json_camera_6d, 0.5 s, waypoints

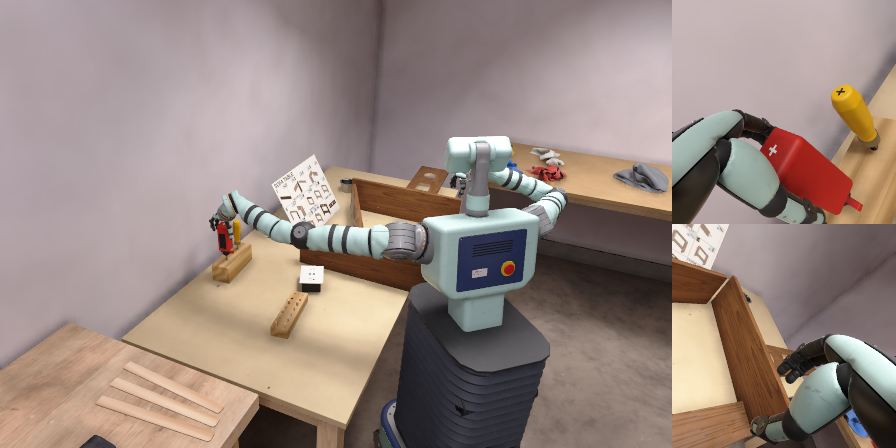R 494 -140 1935, -11 73 68, -27 -68 68, 48, tips 13 9 104, 18 70 105, 3 70 106. L -420 30 1752, -5 82 57, 76 40 -51, 72, tips 13 3 104, 18 -81 105, 3 -82 105. Base. Camera 1787, 4 -88 -47
{"right": {"position": [0.494, -0.140, 1.935], "rotation": [-0.955, 0.107, -0.276, -0.273, -0.678, 0.683], "gripper": 0.048, "thumb": [0.013, 0.009, 0.104], "index": [0.018, 0.070, 0.105], "middle": [0.003, 0.070, 0.106]}, "left": {"position": [-0.420, 0.030, 1.752], "rotation": [0.650, -0.409, 0.641, 0.758, 0.401, -0.514], "gripper": 0.072, "thumb": [0.013, 0.003, 0.104], "index": [0.018, -0.081, 0.105], "middle": [0.003, -0.082, 0.105]}, "base": [0.000, 0.000, 0.000]}

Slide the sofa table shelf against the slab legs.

{"right": {"position": [0.495, -0.140, 1.935], "rotation": [-0.955, 0.106, -0.277, -0.273, -0.678, 0.683], "gripper": 0.049, "thumb": [0.013, 0.009, 0.104], "index": [0.017, 0.070, 0.105], "middle": [0.003, 0.070, 0.106]}, "left": {"position": [-0.400, -0.013, 1.720], "rotation": [0.651, -0.408, 0.640, 0.758, 0.401, -0.514], "gripper": 0.072, "thumb": [0.013, 0.003, 0.104], "index": [0.018, -0.081, 0.105], "middle": [0.004, -0.082, 0.105]}, "base": [0.000, 0.000, 0.000]}
